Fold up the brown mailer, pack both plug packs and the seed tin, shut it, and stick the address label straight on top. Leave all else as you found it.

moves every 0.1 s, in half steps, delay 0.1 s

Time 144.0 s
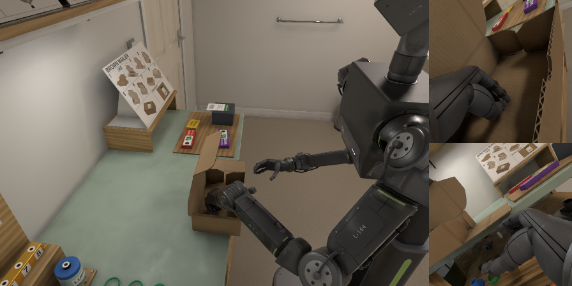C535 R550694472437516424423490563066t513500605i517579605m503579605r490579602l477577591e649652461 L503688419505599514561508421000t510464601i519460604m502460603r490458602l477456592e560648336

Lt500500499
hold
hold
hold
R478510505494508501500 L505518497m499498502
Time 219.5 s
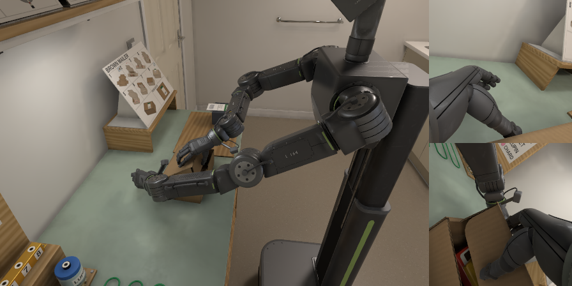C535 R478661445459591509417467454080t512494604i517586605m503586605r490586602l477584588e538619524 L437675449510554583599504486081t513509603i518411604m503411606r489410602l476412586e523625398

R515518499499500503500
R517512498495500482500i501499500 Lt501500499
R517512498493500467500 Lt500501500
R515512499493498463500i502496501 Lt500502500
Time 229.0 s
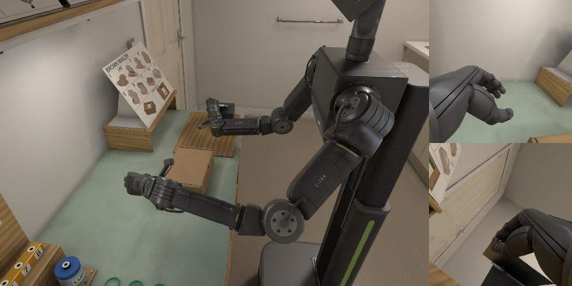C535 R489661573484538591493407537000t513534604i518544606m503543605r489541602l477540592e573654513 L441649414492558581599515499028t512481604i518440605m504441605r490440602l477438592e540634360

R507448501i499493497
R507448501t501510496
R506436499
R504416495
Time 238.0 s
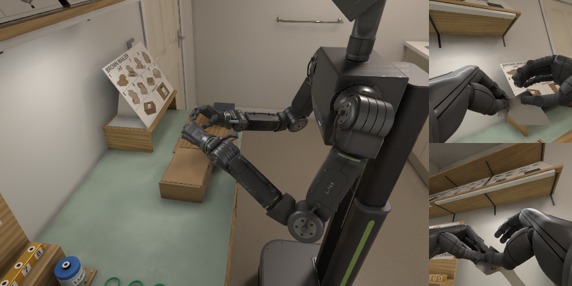C535 R483627463435515425451417526026t513517604i518556605m503555605r490555602l477557592e588656521 L477631456466551579569571483000t512465604i517459605m504461605r489462602l477460592e563655377

R507498505t499502501 Lm500504498
R516496516t499503501
R525494525 Li500505497
R531492531t500504500 Lt501486494i500506497
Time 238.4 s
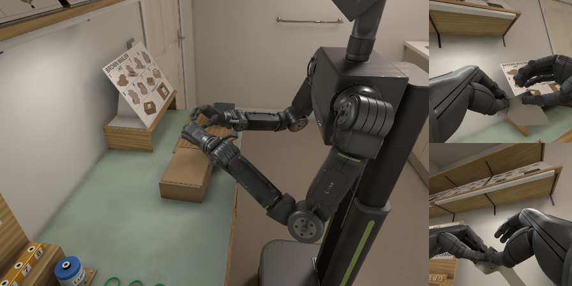C535 R484627464435515425451417526025t512518605i518556605m503556605r490556602l477557592e588656522 L478631456466551579569571483000t513465604i517459605m503462605r489462602l477460592e563655377

R535490543t501504499 Li499506497m501500499
R542488559t501505499 Lt496483493i499505497m500499500
R547490574t501505498 L496498493500498500500t490482493i499503498m500501500
R552488583 L495498491t489483494i500503498m500501500
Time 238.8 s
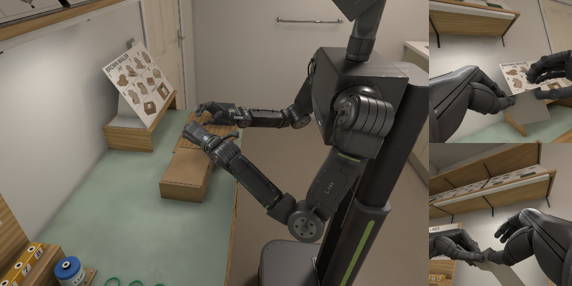C535 R488626470435515425451417526025t512518606i518556605m503556605r490556602l477557592e593655527 L478631457467551579569571483000t526468605i517462604m504463603r489462602l477460592e563655377

R543490579502502492500t499507497 Li500502498
R524498569507510480500t497509497 Lt480478494
R508506557513514470500t496507498 Lt479482496i500497501
R490514535518518465500 Lt483494498i500495501m500499500
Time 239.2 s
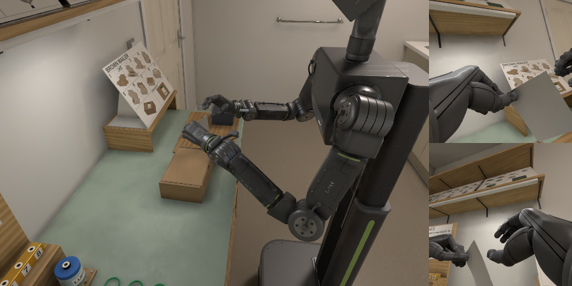C535 R494625484434521428446420526019t513524603i518556605m503556605r490556602l477557592e602649538 L478631456466551579569571484000t527459602i517467602m504464603r490462602l477460592e563655377

R482514530517520464500t500499501 L502500499496498502500t488498500i500495502
R482514530517520464500 L504500498487492505500t488499500
R483512532517520464500e477484524 L505500497479486507500t488497500i501497501m500500501
R483512532517520464500e470482525 L507500496474482510500e515510528
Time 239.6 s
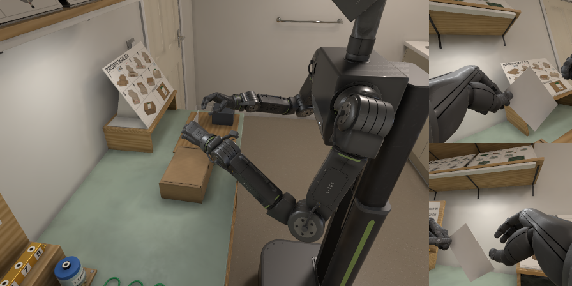C535 R491629490433542439433431526020t513523604i518556605m503556605r490556602l477557592e600647542 L477631455463554575568571482000t526459602i517466602m504463603r490462602l477460592e565656380

R482512530515522465500e464482522 L507500496474480510500m500501500e509506520
R481514528515522465500e459484516 L507500496474482510500t488496499e504502511
R479516525517520464500e453488510 L507500496474482510500t487501501i500495502m500500501e500502509
R478518523517520464500e446490505 L505500497474482510500t487502502i500495501m500499501e498500508
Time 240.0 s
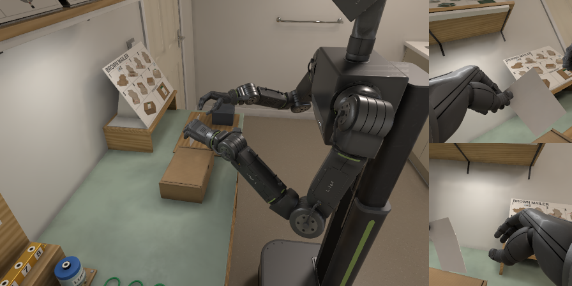C535 R487632496438562452422444529020t513523604i518556605m503556605r490556602l477557592e594644545 L478632455452563561566572478000t527458602i517466602m504464604r490462602l477460592e566657382

R480518518517510468500 L506500499474480510500i500495500e495500507
R482514512520490478500 L506502499474480510500t488501502e495500507
R482512510521474484500 L507506501480480513500i500495500e506502511
R484512509520466487500 L507512505488478516500t489501502i499495502e525508521
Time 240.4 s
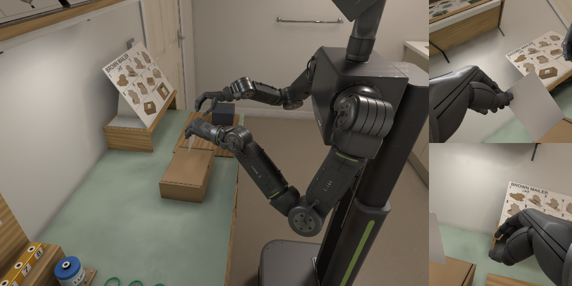C535 R484636499447575461415455528020t513523604i518556605m503556605r490556602l477557592e587641547 L478633454443568546565572475000t526459603i517466601m504463605r490462602l477460592e566657383

R483512507519462489500 L509518509494476519500i499496502e541514533
R484512504519460489500 L510522510498474522500t490502501e551516543
R483512502518460490500 L510524510500474521500t491502501i499497501e557514551
R482512501518462490500 L510522510500474521500t492502501i498498501e558512557
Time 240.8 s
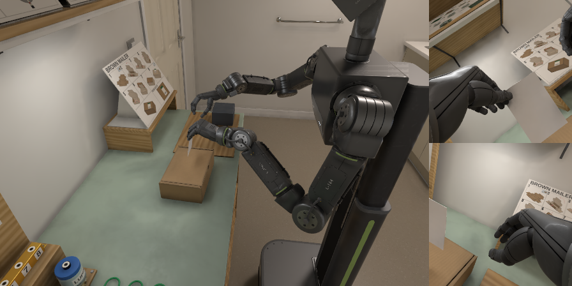C535 R481639501464585461408460500020t513523604i518556605m503556605r490556602l477557592e580627557 L479636455429562532560578481000t525457604i516464602m504463605r490462602l477460592e574660390

R482514501518462490500 L508522510498472522500e560508563
R481514499519462489500 L508524510499472523500e556502565
R481514499519462489500 L508518510499478519500t493502501i498498501e546498555
R480514497519462489500 Lt494502500
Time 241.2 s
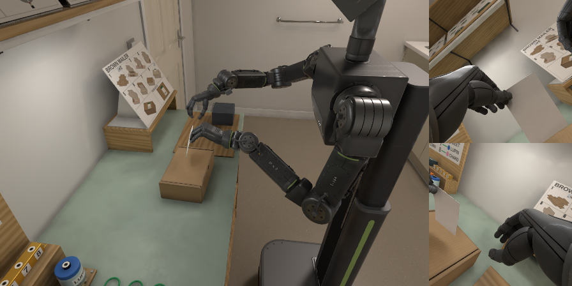C535 R478642501476590463408467477020t513523604i518556605m503556605r490556602l477557592e574622559 L480639456418554520553584489000t524457604i515463602m504463605r490462602l477460592e582661399

R482514496518462488500 Li497498501
R481514494519460489500 L503500496
R481514494519460489500 Lt495503501
R482516496519462489500
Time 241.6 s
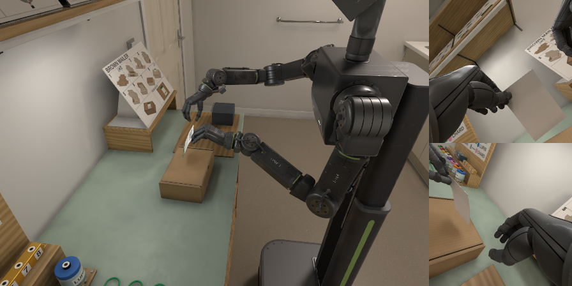C535 R475646501493596471416479450020t513523604i518556605m503556605r490556602l477557592e563618555 L480641457415550516549587491000t524457603i515463602m504463605r490462602l477460592e585660403

R482516496519462489500 Li496497501
R482516496519462489500
R484516495519462489500 Lt495502501
R483516493519462489500 Lt496503501
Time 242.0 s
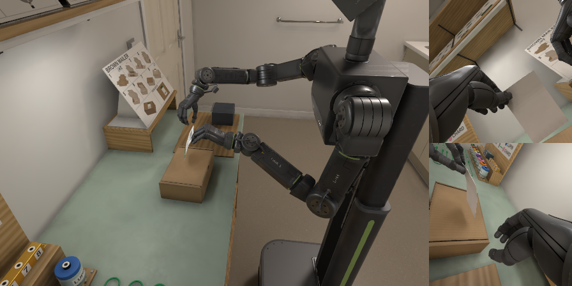C535 R471649501505598482430491430020t513523604i518556605m503556605r490556602l477557592e553616548 L480641457415550516549587491000t524457603i515463603m504463605r490462602l477460592e585660403

R487512493516470491500e451476465 Li495498501
R494506497511482496500
R499500498 Lt495499499i496500500m500501499
Lt494499499i498500499
